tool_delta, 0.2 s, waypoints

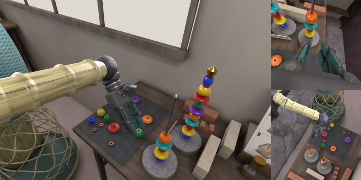R 9 433 345, 47 75 -47, -71 0 -70, 30. Camera 605, 2 61 79, 100 -3 0

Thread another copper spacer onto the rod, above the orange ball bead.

R452526495499499500500
